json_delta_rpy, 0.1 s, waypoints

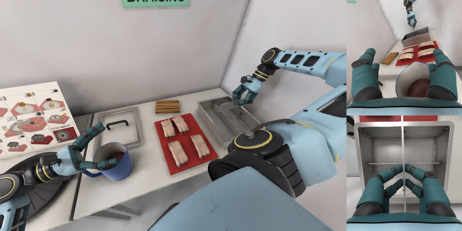R 245 -606 153, 14 34 -93, 92 -39 0, 0, tips 19 -7 129, 19 5 130, -19 6 130, -19 -6 130. L 413 -16 185, -11 -99 -6, -91 12 -39, 112, tips 19 66 131, 19 -66 131, -19 -66 131, -19 66 131. Base. Camera 113 -55 535, 53 -45 -72, -65 -76 0

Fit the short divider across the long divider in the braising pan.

{"right": {"position": {"x": 0.1, "y": 3.7, "z": -3.0}, "thumb": {"thumb_x": 0.0, "thumb_y": 19.8, "thumb_z": -11.8}, "index": {"index_x": 0.0, "index_y": -30.9, "index_z": -22.9}, "middle": {"middle_x": 0.0, "middle_y": -30.8, "middle_z": -22.9}, "ring": {"ring_x": 0.0, "ring_y": 31.9, "ring_z": -22.9}}, "left": {"position": {"x": -0.1, "y": -0.4, "z": -1.4}, "rotation": {"roll": 0.0, "pitch": -0.5, "yaw": 0.1}, "ring": {"ring_x": 0.0, "ring_y": 4.1, "ring_z": -1.7}}, "base": {"forward": 0.1, "left": -0.5, "turn_left": 0.0}}
